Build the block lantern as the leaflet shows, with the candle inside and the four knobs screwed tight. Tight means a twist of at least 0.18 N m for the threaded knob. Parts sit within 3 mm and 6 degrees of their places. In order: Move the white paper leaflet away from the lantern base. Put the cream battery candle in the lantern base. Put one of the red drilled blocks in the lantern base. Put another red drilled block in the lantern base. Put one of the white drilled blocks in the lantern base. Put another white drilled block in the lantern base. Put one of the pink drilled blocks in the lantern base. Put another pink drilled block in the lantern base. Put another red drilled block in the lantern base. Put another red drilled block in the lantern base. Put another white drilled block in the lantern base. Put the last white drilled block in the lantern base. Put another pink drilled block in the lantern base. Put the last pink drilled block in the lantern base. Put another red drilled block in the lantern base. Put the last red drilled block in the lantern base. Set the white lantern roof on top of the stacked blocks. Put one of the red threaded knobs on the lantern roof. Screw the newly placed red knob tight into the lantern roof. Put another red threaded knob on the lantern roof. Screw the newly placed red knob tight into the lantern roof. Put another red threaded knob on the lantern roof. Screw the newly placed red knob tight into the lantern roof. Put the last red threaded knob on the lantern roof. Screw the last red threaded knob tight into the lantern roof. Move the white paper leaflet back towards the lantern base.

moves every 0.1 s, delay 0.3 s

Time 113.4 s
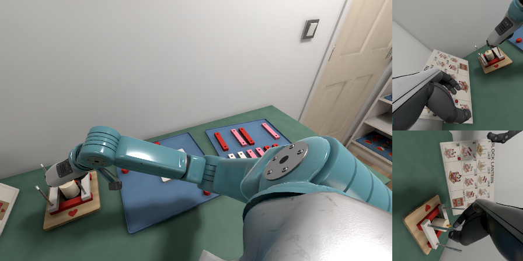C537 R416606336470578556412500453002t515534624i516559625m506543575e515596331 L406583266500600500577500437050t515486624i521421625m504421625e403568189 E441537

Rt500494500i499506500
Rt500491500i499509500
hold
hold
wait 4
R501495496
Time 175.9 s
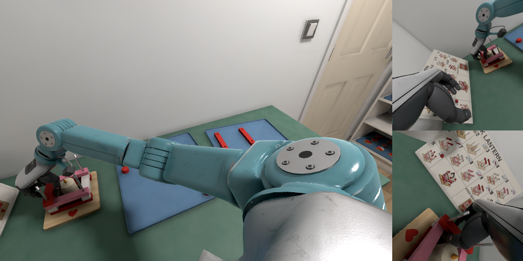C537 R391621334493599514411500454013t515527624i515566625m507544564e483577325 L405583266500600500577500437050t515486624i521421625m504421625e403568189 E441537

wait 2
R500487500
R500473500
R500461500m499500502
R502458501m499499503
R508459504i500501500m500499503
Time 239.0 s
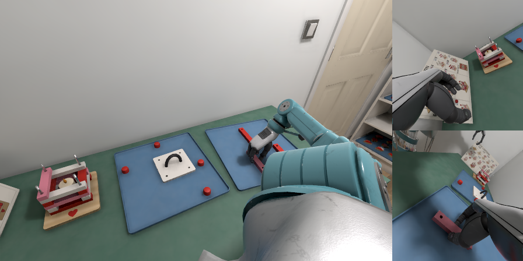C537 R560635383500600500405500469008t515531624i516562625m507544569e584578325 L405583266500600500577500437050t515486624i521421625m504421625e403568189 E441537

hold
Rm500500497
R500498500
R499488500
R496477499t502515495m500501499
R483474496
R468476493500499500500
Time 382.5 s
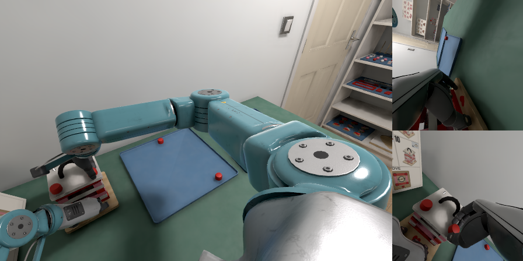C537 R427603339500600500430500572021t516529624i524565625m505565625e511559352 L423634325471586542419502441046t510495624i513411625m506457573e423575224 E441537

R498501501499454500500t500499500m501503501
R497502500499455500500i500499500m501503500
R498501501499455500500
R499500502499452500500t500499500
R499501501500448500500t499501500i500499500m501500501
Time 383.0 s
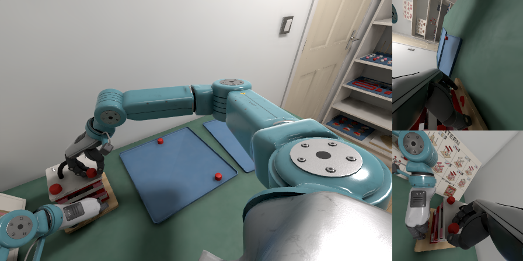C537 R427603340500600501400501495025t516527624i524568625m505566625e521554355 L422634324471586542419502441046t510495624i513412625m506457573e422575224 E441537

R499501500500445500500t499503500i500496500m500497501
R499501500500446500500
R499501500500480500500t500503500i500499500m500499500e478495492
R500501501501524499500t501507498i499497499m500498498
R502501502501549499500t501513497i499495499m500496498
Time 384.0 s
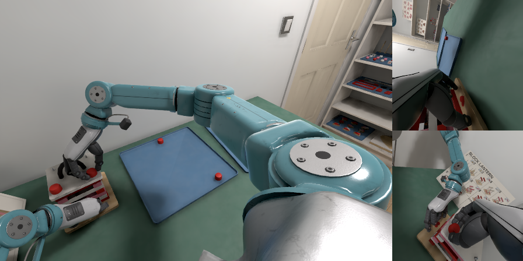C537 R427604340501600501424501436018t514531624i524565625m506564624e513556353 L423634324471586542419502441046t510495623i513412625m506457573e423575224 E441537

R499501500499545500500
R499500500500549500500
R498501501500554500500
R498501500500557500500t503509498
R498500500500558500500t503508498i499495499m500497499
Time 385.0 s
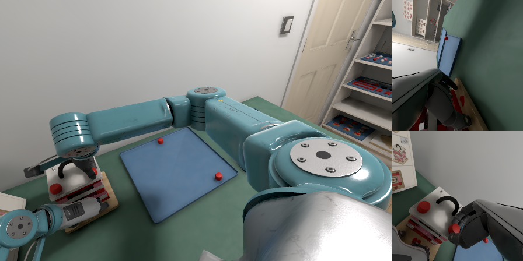C537 R427603339499600500446500584019t514530624i523564625m506564625e507558350 L423634325471586542419502441046t510495623i513411625m506457573e423575224 E441537

R500501501499451500500i500502500m500502500e517489505
R499501501499454500500
R498501501499455500500m501503500
R498501501499456500500
R499501502499455500500t500499500
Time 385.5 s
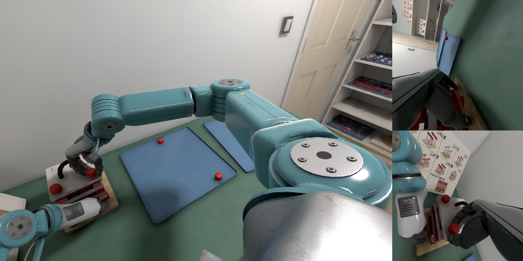C537 R427603340500600501401500511023t514528624i524567625m506566625e521553355 L422634324471586542419502441046t510495624i513412625m506457573e422575224 E441537

R499501501500451500500t501498500
R499501500500448500500t501503500i500497500m500497500
R498501500500445500500t501503500i500496500m500496500
R499501501500457500500m500496500
R499501500500498499500t501503500i500499500m499499500e497496499
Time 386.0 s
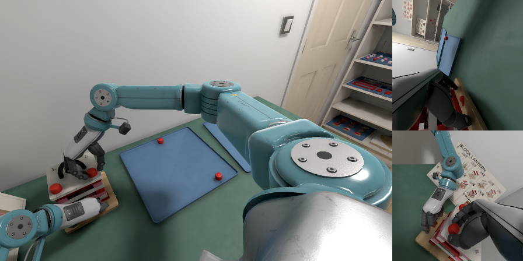C537 R427603340500600500419500441026t514527624i524568625m507568625e513555353 L423634324471586542419502441046t510495623i513411625m506457573e422575224 E441537

R500501501501536499500t500508498i500498499m499498499e537497516
R501500501501552499500t501513496i499496498m499496498
R500500501500553500500i499495498
R499500500500549501500i499493498m500494498
R500500500500544501500
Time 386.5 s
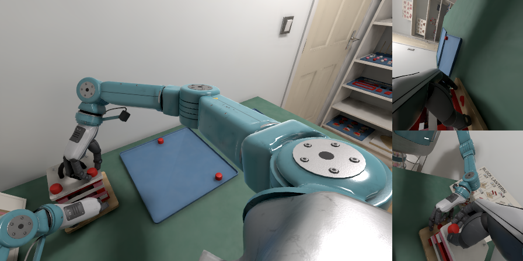C537 R426604340500600500448500415020t515529624i524564625m506565625e505555350 L423634325471586542419502441046t510495623i513411625m506457573e423575224 E441537

R500500500499543500500m500495499
R499500500499544500500
R499500500500546500500
R499500501500550500500
R499501501499555500500
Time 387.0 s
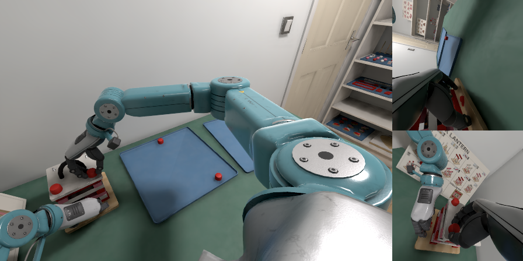C537 R427604340501600500401501485018t515531623i524564625m506564624e521553355 L423634325471586542419502441046t510495623i513412625m506457573e423575224 E441537

R499500501500557500500
R499500501500555500500t502509498i499495499m500496498
R499500501500521499500t501504499i499498499m500498499e481501494
R499500501500477499500t499500500i500501500m500501500
R500500501500450499500t500499500i500502500m500502500
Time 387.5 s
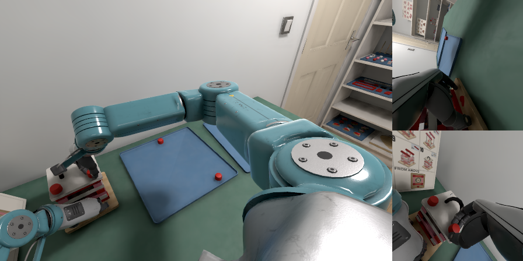C537 R427604339500600500428500570018t515531623i524564625m506564625e512556352 L423634325471586542419502441046t510495624i513411625m506457573e423575224 E441537

R500500501500443500500t500499500i500502500m500502500
R500501501500446500500t500499500i500502500m500502500e526488507
R500501502500452500500i500501500
R499501501499455500500
R498502501499456499500
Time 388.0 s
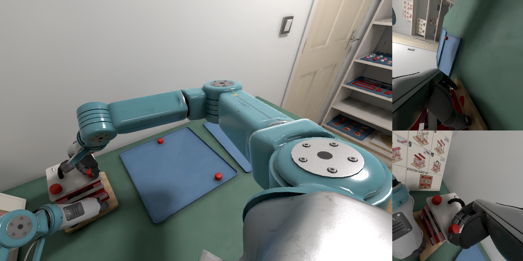C537 R427603339500600500409500541021t515529624i524565625m506566625e518554354 L423634324471586542419502441046t510495624i513411625m506457573e423575224 E441537

R498501502499456499500m500501500
R499501502499454500500
R499501501500451500500
R499501500500448500500t500502500i500497500m501496500
R499501500500445500500i499500500m501499500e445496480
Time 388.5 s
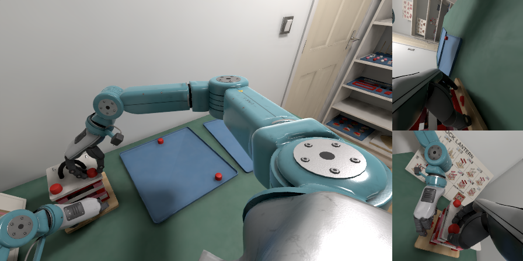C537 R427603340501600500408501460023t515528624i524566625m506567625e518553355 L423634325471586542419502441046t510495624i513411625m506457573e423575224 E441537

R499501500500464500500t501507499i499498500m500497499
R499500501500507500500t501511497i499497499m500496498
R500501501501541499500t501513496i500496499
R500500500501552499500t500513497i500496499m500496499
R500500500500552500500t501511497i499495499
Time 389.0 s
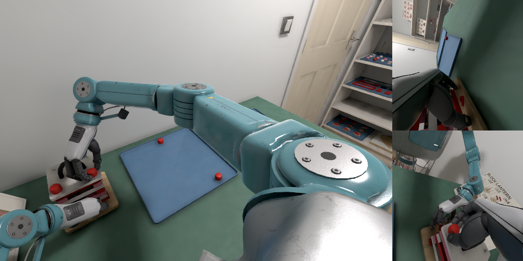C537 R427603340500600499469499405022t516528624i523565625m506566625e498554347 L423634325471586542419502441046t510495623i513411625m506457573e423575224 E441537

R500501500500548501500
R499500500500544501500t502511497m500494498e522489506
R499501500499543501500
R499501500499543500500
R499501500499544500500
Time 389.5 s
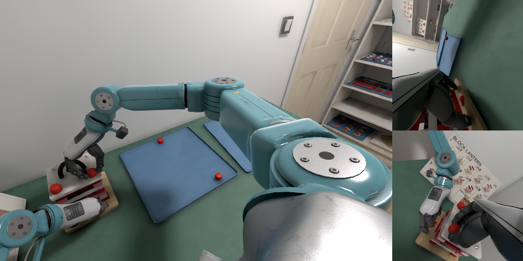C537 R427604340501600501413501451018t515531624i524564625m506565624e518553355 L423634325471586542419502441046t510495623i513411625m506457573e423575224 E441537

R499501501500549500500
R499501502500553500500
R498501501500556500500
R499500501500556500500
R499500501500539500500
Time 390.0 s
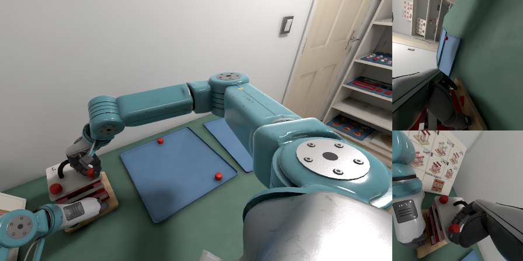C537 R427603339500600500407500537018t516532624i523564625m507565625e519551355 L423634325471586542419502441046t510495623i513411625m506457573e423575224 E441537

hold
R500500502500504499500t501509498i500496499
Rt501506498i500497499m499496498
R500500501500500500500t500508498m499495498
Rt500509497i499496499
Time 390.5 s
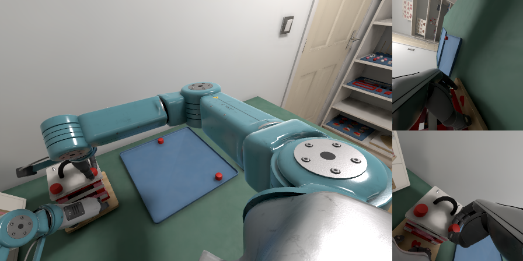C537 R427603339499600500457500590018t516532624i523564625m507565625e504555350 L423634325471586542419502441046t510495623i513411625m506457573e423575224 E441537

Rt500507498i499497499m500496499
hold
R499501501t500503500i500499500m500498500
Rt500499500i501500500m500500499
Rt500499500i500501500m500501500
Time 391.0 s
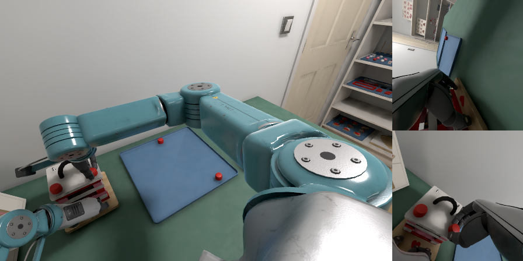C537 R427603339500600500457500590019t517531624i523564625m506565625e503555349 L423634324471586542419502441046t510495623i513411625m506457573e423575224 E441537

Rt500498500i500502500m500502500
Ri500503500m500502500
Ri500502500
Ri500501500
R500501501500498500500t500498500
R500501501500481500500t499497500i500501500
R500501501500459499500m500501501e532493512
R500501501500446499500
R500501501499443500500
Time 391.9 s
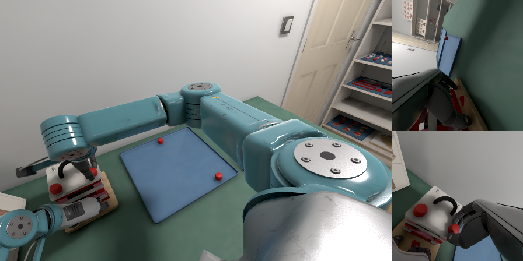C537 R427603339500600500453500588024t516528624i524567625m506567624e504555350 L423634325471586542419502441046t510495623i513411625m506457573e423575224 E441537

R500501501499447501500e527490507
R499500502499453501500
R497500500499456500500
R497501500499457500500m501503500
R498501501499458500500
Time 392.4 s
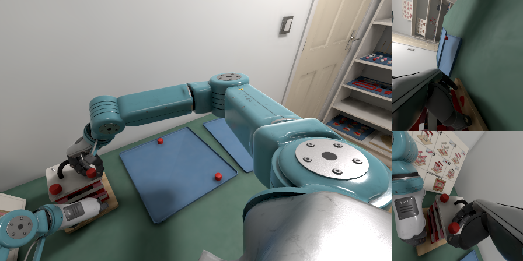C537 R427604340501600501401501516027t516526624i524568625m506566625e520551355 L422634324471586542419502441046t510495624i513412625m506457573e422575224 E441537

R498501502499456500500m500501500
R498501501500452500500m500499500
R498501500500448500500t500504500i500498500m500496500
R499500500500445500500i500497500m500495500e448500480
R499500500499457500500i500497500
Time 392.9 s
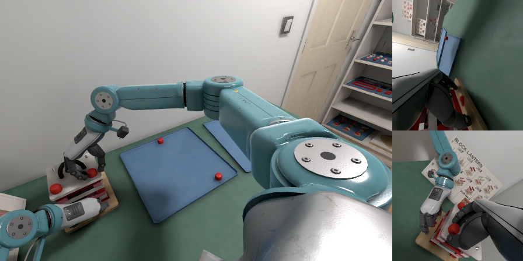C537 R427604340501600500419501441028t516526624i524568625m506569625e516552354 L423634325471586542419502441046t510495623i513411625m506457573e423575224 E441537

R499500501500498500500t500501500i500501501m500499500
R500501501501536499500t500506499i500499500m500498499
R501501501501552499500t500512497i499497499m500496498e551496520
R500501501500553500500t500512496i499495498m500495497
R500501500500549501500t501512497i499494499m500493498
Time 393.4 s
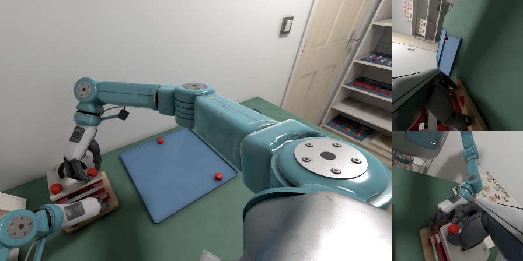C537 R427604340500600500456500410023t516528625i524566625m506565625e500554348 L423634325471586542419502441046t510495623i513411625m506457573e423575224 E441537

R500500500500545501500t502511497
R500500499500543501500
R499501499500543500500m499494498
R499501499500543500500t503508498i499496499m499496498
R499501500500547500500t503506499i500497499m499496499
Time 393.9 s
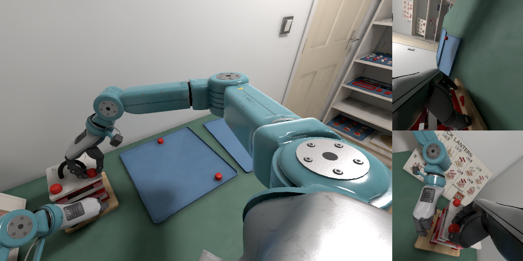C537 R427604340501600500403501478018t514531624i524565625m507564625e519551355 L423634325471586542419502441046t510495623i513411625m506457573e423575224 E441537

R498501501500554500500t504505499i500498499m499496498
R498500500500557500500t503504499
R499500500501556500500m500498499e456504486
R499500500501524500500t501502500i500499500m500499500
R499500500501480499500t499500500i500500501m500500501
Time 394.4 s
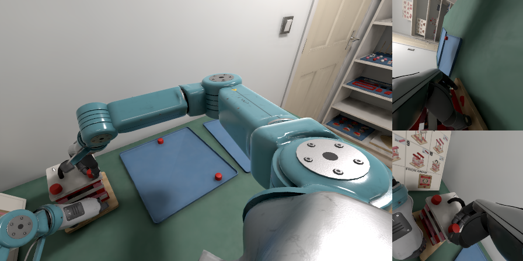C537 R427604339500600499415501552018t515531624i524565625m506564625e516551354 L423634325471586542419502441046t510495623i513411625m506457573e423575224 E441537

R500501501500452499500t500499500i500501500m500501500
R500501501500444500500t500498500i500502500m500502500e536493510
R499501501500446500500t500498500i500503500m500502500e527488507
R500500502499452500500t500497500m500502500
R499501501499456500500i500501500m501504500
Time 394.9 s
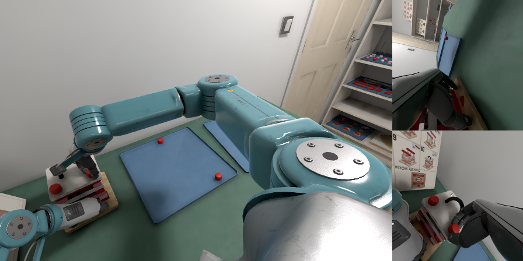C537 R427604339501600500415501553021t515529624i524566626m506565626e513552353 L422634324471586542419502441046t510495623i513411625m506457573e422575224 E441537

R498502501499459500500t500499500
R498501501500459500500
R499500502500458500500t500499500
R499501501500453500500
R499501501500449500500t500503500i500497500m500497500
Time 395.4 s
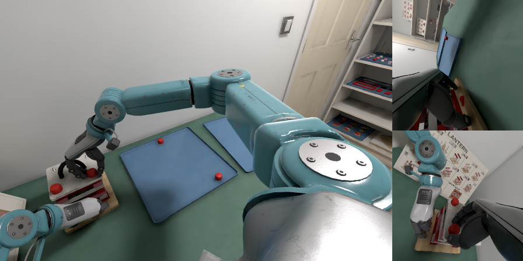C537 R427604340500600500404500472027t515527624i524568626m506568625e521549355 L423634325471586542419502441046t510495623i513411625m506457573e423575224 E441537

R498501500500446500500t500503500i500498500m500499500
R499501500500451499500t501507499i499497499m500497499
R499501500500489499500t501500500i500499500m500499500
R500501501501531499500t500505499i500497499m500497499e533499514
R501501501501550499500t500510497i500496499m500496498
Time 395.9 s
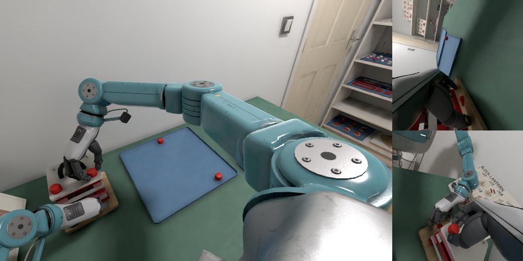C537 R426604340499600500461500408024t515528624i524566625m506567625e504553350 L423634324471586542419502441046t510495623i513411625m506457573e423575224 E441537

R501500500500553500500t501513496i499494498m500494498
R500500500500549501500e537490511
R500500500500544501500
R499500500499542501500i499495499
R499500500499542500500e507503501
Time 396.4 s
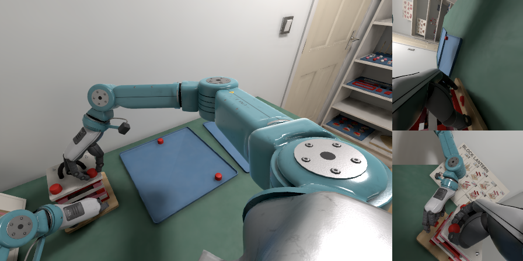C537 R427604340501600501422502438018t515531624i524564625m506565624e513553353 L422634325471586542419502441046t510495623i513411625m506457573e423575224 E441537

R499500500499543500500t502510498
R499500500500546500500
R499501502500551500500
R498501502499555500500t503508498
R499501501500557500500t502507498i499496499
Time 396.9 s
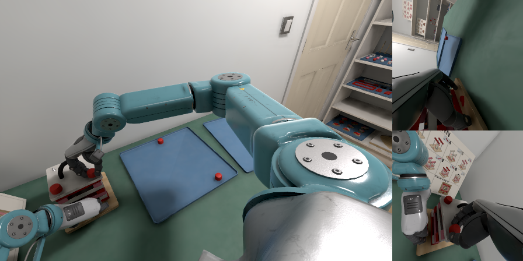C537 R427604339501600500401501511018t514531623i524563625m507566625e521551355 L422634325471586542419502441046t510495623i513411625m506457573e423575224 E441537

R499500501500541499500t501505499i499498500m500497499
R499500501500498499500t499501500i500499500m500499500
R500501501500461499500t499500500i500501500m500501500e529493511
R501501501500445500500t500499500i500502500m500502500
R501501501500444500500t499498500i500503500m500503500e532489509
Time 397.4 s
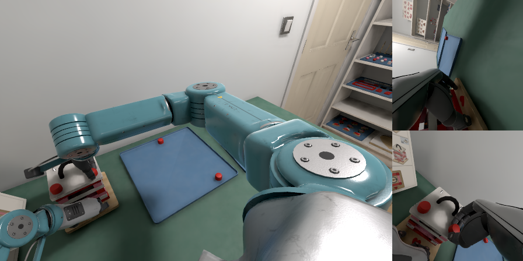C537 R426604339500600500446500584019t516531624i524564625m506565625e507555351 L423634325471586542419502441046t510495623i513411625m506457573e423575224 E441537

R500501502500450500500i500502500m500503500
R499501501499455500500i500501499
R498501501499457500500m501504500
R497502501499457499500
R498501502499457500500t500498500m501500500
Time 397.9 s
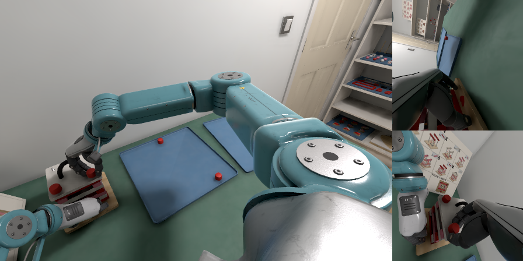C537 R427603340500600501400500509024t515528624i524568626m506566625e520550355 L422634324471586542419502441046t510495624i513412625m506457573e422575224 E441537

R499500501499454500500i500501501m500499500
R499501501500450500500t500501500i500502501
R498501500500446500500t500503500i500497501m499495500e451501483
R498501500500445500500i500495500
R499500500500476500500t500501500i500499500m499500500
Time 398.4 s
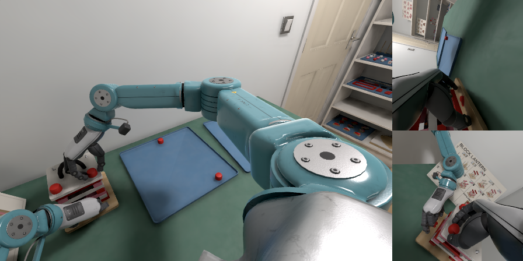C537 R427603340500600500425500434027t515527624i524568625m507569625e515553354 L423634324471586542419502441046t510495623i513411625m506457573e422575224 E441537

R500501500500521499500t500504499i499500499m500500499
R501501502501547499500t501510497i499499499m500499499e548498520
R501500501500553500500t502513496i499496498m500496498
R499500500500551500500
R499500500500546500500t501510497i500495499m500495498
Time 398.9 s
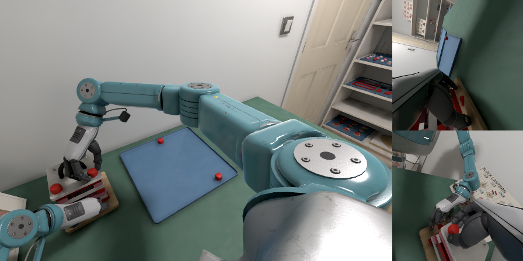C537 R427604340500600500448500415022t514529624i524566625m506566625e502554349 L423634325471586542419502441046t510495623i513411625m506457573e423575224 E441537

R499500499500543501500
R499500499499543501500e511499502
R499500499499544501500e503512499
R499500500500546500500i499497499e493521496
R498501502500552500500t503510498m499495499
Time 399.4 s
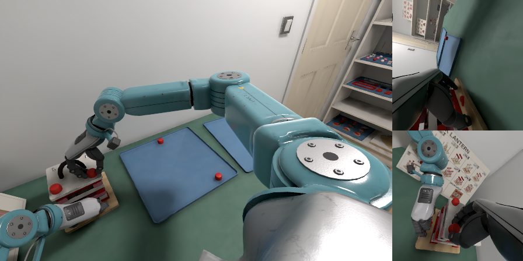C537 R427604340501600501401501484018t514531623i524564625m506565624e520550355 L423634325471586542419502441046t510495623i513411625m506457573e423575224 E441537

R498501503499550500500
R499500503500530500500m499493498
hold
R500500503500502499500
Rt499511497i500496500
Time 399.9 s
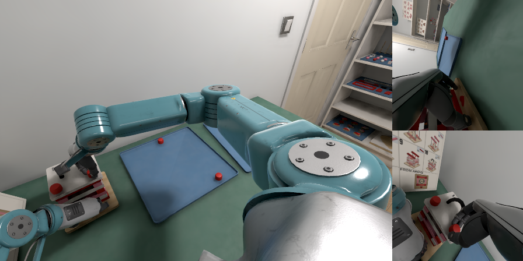C537 R427604339499600500422499562018t516532624i523563624m506566625e515557353 L423634325471586542419502441046t510495623i513411625m506457573e423575224 E441537

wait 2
R500501502t499507498i499498499m500496498
Rt500502500i500500499m500499500
Rt500499500i500501500m500501500
Rt500499500i500502500m500502500
Rt500498500i500502500m500502500
Ri500503500m500502500
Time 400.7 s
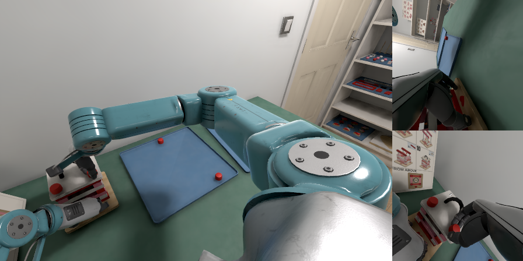C537 R427604339499600500424500565019t517531624i524564625m506566625e513558352 L423634325471586542419502441046t510495623i513411625m506457573e423575224 E441537

Rt500498500m500501500
Ri500501500m500499500
R499501501500493500500i500499500m500499500
R499502501500472499500t499498500i499500500
R500502501500454499500t499498500i500501500m500501500
R501501502499450500500t499498500e521488506
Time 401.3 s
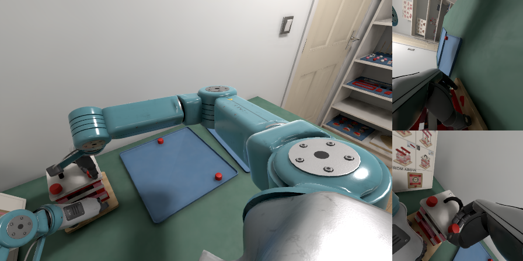C537 R427604339500600500424500565024t517528624i524567625m506568625e513558352 L423634325471586542419502441046t510495623i513411625m506457573e423575224 E441537

R499500500499452501500m501502500
R497501499499454501500i500499500m501504501
R497502500499454500500m501504501
R498501502499454500500m501501500
R499500501500451500500
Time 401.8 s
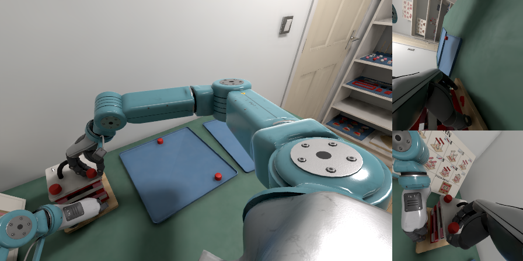C537 R427604340501600501400501509026t516526624i524569625m505565625e521554355 L422634324471586542419502441046t510495624i513412625m506457573e422575224 E441537

R499501500500447500500t499503500i500498500m500497500
R499501500500444500500t499504500i500496500m500495500
R499501500500451500500i500496500
R499500500500489499500t500503499i500499500m500499499e488495495
R499501501501531499500t501508498i499498499m499498499
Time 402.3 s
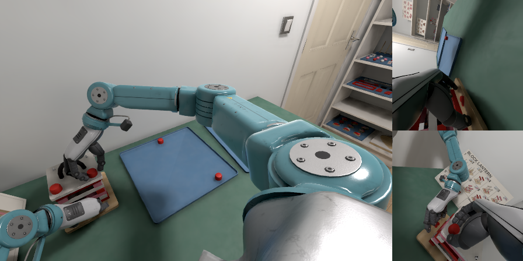C537 R427604340500600500429500430028t516526624i524568625m507569625e509557351 L423634325471586542419502441046t510495623i513411625m506457573e423575224 E441537

R501501502501551499500t501513496i499496499m499496498
R501500500500555500500t502512497
R499500500500552500500i499495499m500494498
R499500500500547501500e526490507
R499501500500544501500t501510497
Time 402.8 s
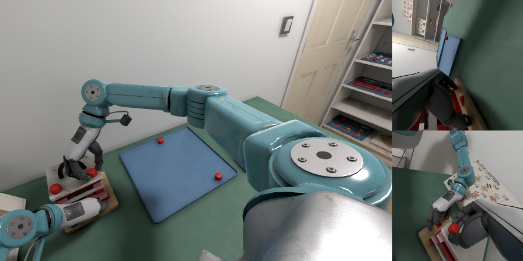C537 R427604340501600500435501424019t515531624i524564625m506565625e509556351 L422634324471586542419502441046t510495624i513411625m506457573e422575224 E441537

R500501500500544501500t501511497i499495499m500494498e507509500
R499500500500546501500e497525495
R499500501499551500500
R499501503499554500500
R499501502500539500500t500508498i500496499m499494498
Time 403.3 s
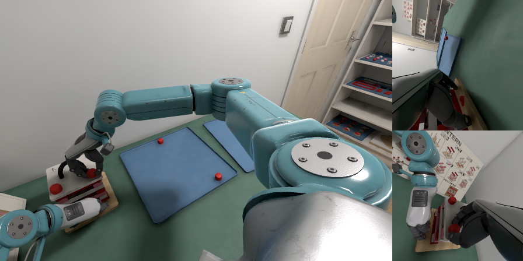C537 R427604340501600501400501500018t515531624i523564625m506565625e521555355 L423634325471586542419502441046t510495623i513411625m506457573e423575224 E441537

R499500502500517500500
R500500502t499506498i500498499
Rt499505499i500499499m500496498
hold
Rt499507498i499498499m500495498
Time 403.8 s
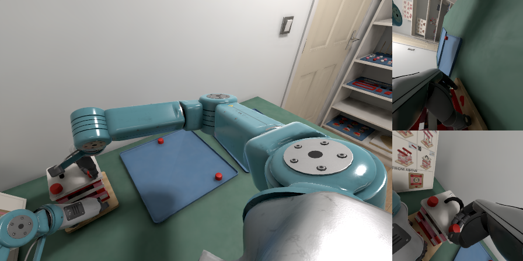C537 R427604339499600500424500565018t515531624i524563625m506565625e514562351 L423634325471586542419502441046t510495623i513411625m506457573e423575224 E441537

Rt500508498i499497499
Rt500503499i500499500m500498499
Rt500499500i501500500m500501500
Rt500498500i500501500
Rt500498500i500502500m500502500
R499501501500500500500t500498500i500503500m500502500
Ri500502500
R499501500i500501500
R500501500500498500500i500499500
R500501500500481499500t500498500i499500500
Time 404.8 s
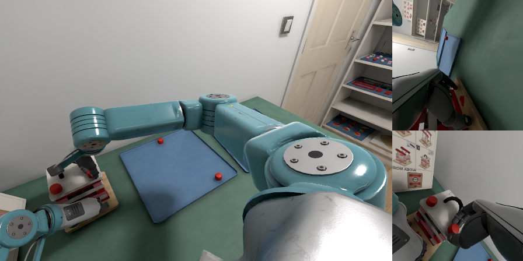C537 R427604340500600500424500565024t516528624i524566625m507567625e514562351 L423634325471586542419502441046t510495623i513411625m506457573e423575224 E441537

R499502501500459499500i500501500
R499502502499450500500
R499501501499451501500e514489505
R497501499499452500500m501504501
R497502499499453500500i499499500
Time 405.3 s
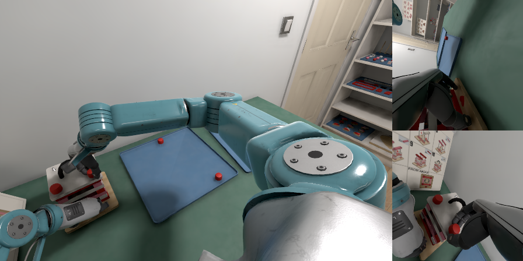C537 R427604340501600501409501541026t515526624i524567625m506567625e518561353 L423634325471586542419502441046t510495623i513411625m506457573e423575224 E441537

R498501501499454500500m501502500
R499501502500451500500
R498500501500447500500m500499500
R498500500500445500500t500504500i500495500m499493500
R499501500500444500500i500491500m499490500
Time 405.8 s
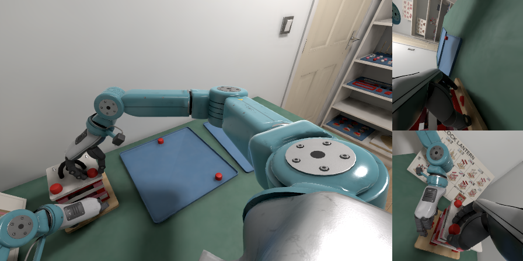C537 R427604340500600500406500465028t515526624i524568625m507569625e518559353 L423634325471586542419502441046t510495623i513411625m506457573e423575224 E441537

R499500500500460500500i500496500m500495500
Rt499500500i501500500m500499500
R500501502501499499500t501513497i499496499m500497498
R500501502501504499500t502523492i498490496m499491495
R500501501501512500500t503529489i498486495m499487494
